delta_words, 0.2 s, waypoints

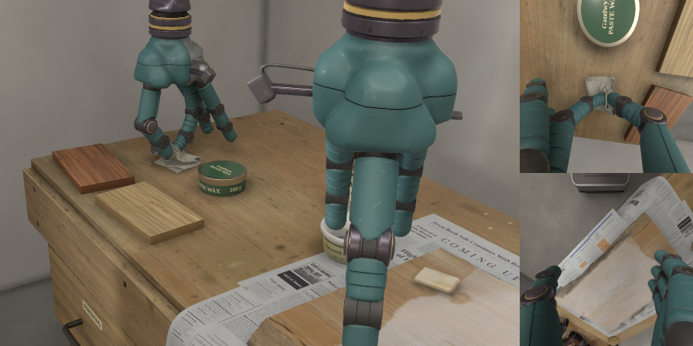R 116 364 615, 0 100 0, 17 0 99, 202, tips 0 -119 232, 37 116 235, 0 116 235, -37 116 235. L -170 552 1397, -1 100 0, -68 -1 -73, 0, tips 0 16 231, 37 -139 227, 0 -12 233, -37 -136 227. Camera 598, 1 40 92, 100 -3 0

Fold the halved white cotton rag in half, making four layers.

R right 0 tipaway 0 L down 1 tipaway 0t500487494i500496498m500517493r500503501
